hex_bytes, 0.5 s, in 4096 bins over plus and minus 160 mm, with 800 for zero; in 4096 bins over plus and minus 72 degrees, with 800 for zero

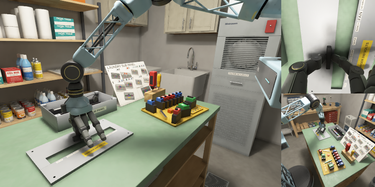R -262 388 620, 0 100 0, 77 0 -64, 12, tips 0 -17 176, 30 125 157, 0 18 179, -30 125 157. Camera 424, 0 31 95, 100 -1 0

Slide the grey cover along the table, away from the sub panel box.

800800800800800800FFF80094473980076287E80060969980076287E
